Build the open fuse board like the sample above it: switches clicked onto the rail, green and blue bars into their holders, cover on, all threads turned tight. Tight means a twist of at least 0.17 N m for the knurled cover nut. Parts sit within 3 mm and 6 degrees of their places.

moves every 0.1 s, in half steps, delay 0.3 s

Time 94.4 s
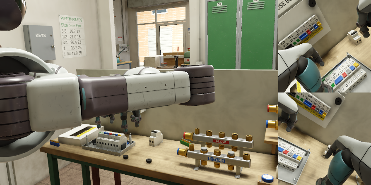C511 R488602546499600501556500583048t521511653i521605655m509554593e541535430 L451608579500600499437500422047t521489654i521396655m508446593e322521558

R588488439e527490413 L604504485500500500500e602502507
R588488439500504500500e523492411 L602506487e604504501
R588490439500504500500e521494411 L602510491e602508497
R584488441500504500500e515492415 L604508497500500498500e600510493
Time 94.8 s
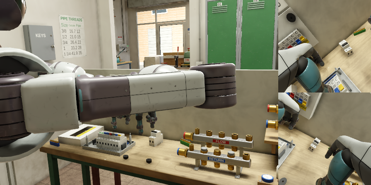C511 R504600534499600500558500581048t521511653i521605655m509554593e548533411 L470608574500600499437500422047t521489654i521396655m508446593e344521561

R576492446498504500500e512494424 L604512503e600514489
R563492456e506496440 L597514515e592516485
R547496469500504500500e503498456 L583516525e580518485
R527496481 L563514534e560518486
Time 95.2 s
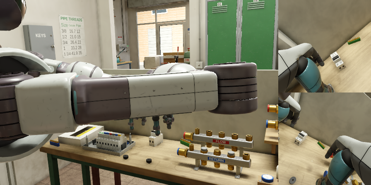C511 R525597519500600500561500579048t521511653i521605655m509554593e553531392 L495610571500600499437499422047t521489654i521396655m508446593e367522561

R510498494 L541514533e540518491
R500498500 L521508525e520506493
Le506504498
hold
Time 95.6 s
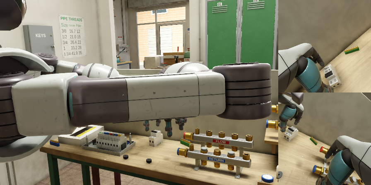C511 R535596512500600501563500578048t521511653i521605655m509554593e554530381 L512613575500600498437499422047t521489654i521396655m508446593e384525557

L498502500
R500502500
L500504502t500497500i500503500
L498518500t500496500i500505500
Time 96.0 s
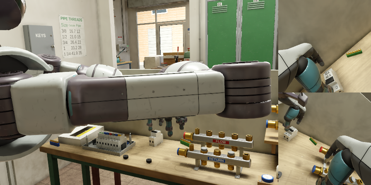C511 R535596512500600500563500578048t521511653i521605655m509554593e554530381 L516614579500600499437499422047t521489654i521396655m508446593e387527556

L498526500t500496500i500505500
L500528500t500496500i500505500
L500526500t500496500i500505500
L500526500t500496500i500505500
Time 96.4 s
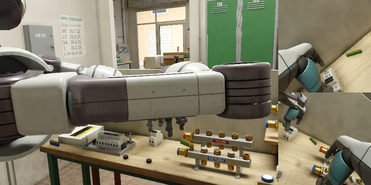C511 R535596512500600500563500578048t521511653i521605655m509554593e554530381 L516616579500600499437499422044t521487654i521399655m508446593e387528556

L500520500t500496500i500505500
Lt500496500i500505500
Lt500496500i500505500
Lt500496500i500505500
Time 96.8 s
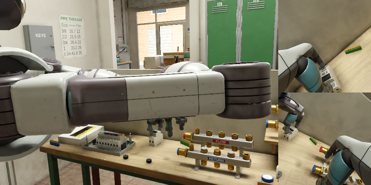C511 R535596512500600500563500578048t521511653i521605655m509554593e554530381 L516621579500600499437499422036t521482654i521405655m508446593e388531556

Lt500495500i500505500
Lt500495500i500505500
Lt500495500i500500499
Lt501495499i501505499
